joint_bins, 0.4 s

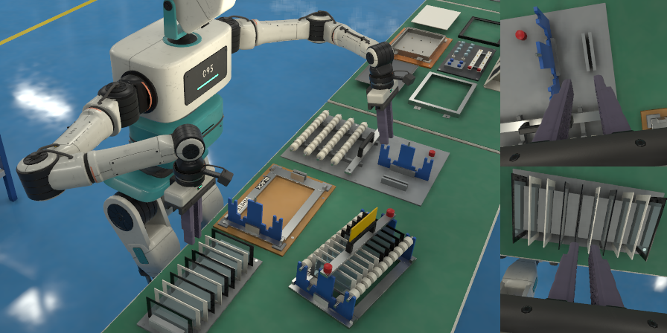R joints 92 82 -79 125 -83 100 -136, 339 -355 174, 0 0 -100, 0 -100 0, 15. L joints 87 53 -80 89 80 -86 35, 569 320 150, 24 0 -97, 0 -100 0, 30. Torso joints 353. Base. Camera 937 -1163 1116, -39 70 -60, 86 51 3

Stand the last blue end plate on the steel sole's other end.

128 128 128 128 128 128 128 30 122 129 132 87 129 137 86 59 128 128 128 128
